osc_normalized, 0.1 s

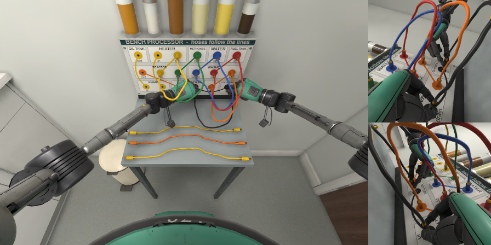R 641 -212 89, 70 38 -60, 5 82 57, 2, tips 14 35 125, 16 58 126, 7 45 64, -10 43 56, -21 42 51. L 638 -47 88, 70 -38 -60, -4 82 -57, 2, tips 13 -35 124, 16 -58 125, 7 -45 63, -10 -43 56, -22 -42 51. Base. Head 0 50. Camera 103 0 578, 59 0 -80, 0 -100 0

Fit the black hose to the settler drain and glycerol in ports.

[0.000, 0.000, 0.000, 0.000, 0.000, 0.000, 1.00, 0.000, 0.000, 0.000, 0.000, 0.000, 0.000, 0.000, 0.000, 0.000, 0.000, 0.000, 0.000, 0.000, 0.000, 0.000, -0.001, -0.001, 0.002, 0.006, 0.005, 0.001, 1.00, 0.000, 0.000, 0.000, 0.000, 0.000, 0.000, 0.000, 0.000, 0.000, 0.000, 0.000, 0.000, 0.000, 0.000, 0.000, 0.000, 0.000, 0.000, 0.000, 0.000]
